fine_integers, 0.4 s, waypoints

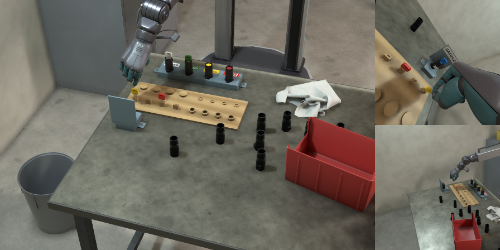R 878 -182 72, 0 -26 -97, 100 -1 0, 0, tips 16 42 119, 17 53 120, 6 34 82, -9 30 74, -17 31 65. Base. Camera 2237 465 1192, -71 -25 -66, -31 95 -3
87813,-18248,7246,20962,20734,-2746,0,1593,4178,11856,1713,5316,12025,642,3430,8191,-853,3022,7355,-1724,3118,6511,0,0,0

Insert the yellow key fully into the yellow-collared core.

88535,-18470,6650,20929,20682,-2680,310,1498,3178,12181,1520,6385,12207,643,3565,8573,-854,3109,7843,-1734,3203,7073,0,-1,0
